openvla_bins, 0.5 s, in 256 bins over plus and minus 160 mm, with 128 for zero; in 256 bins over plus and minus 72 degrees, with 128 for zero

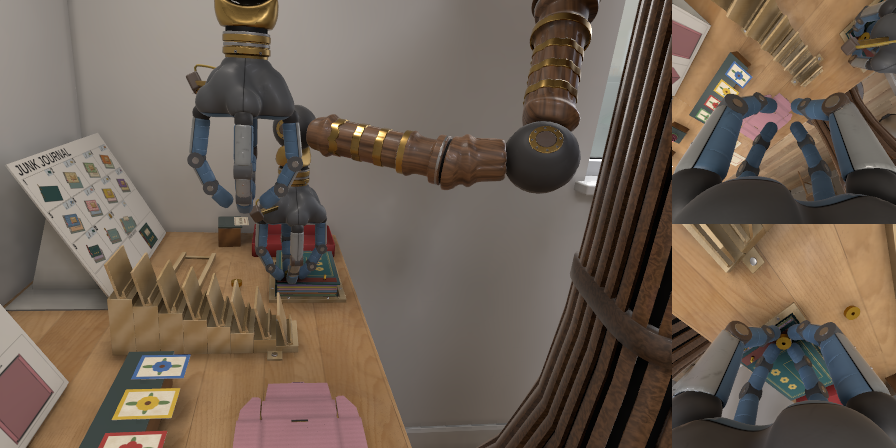R -92 93 928, -6 95 31, -25 -31 92, 22, tips 0 -21 179, 21 0 180, 0 21 180, -22 0 179. L -124 -40 643, -6 95 31, -12 -31 94, 36, tips 0 28 179, 28 0 179, 0 -28 178, -27 0 179. Base. Camera 434, 6 -95 -30

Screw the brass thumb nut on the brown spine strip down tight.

129 128 127 129 125 127 3 128 132 124 120 128 121 128 119 121 136 128 121 128 128 128 128 128 128 47 128 128 128 128 128 128 128 128 128 128 128 128 128 128 128
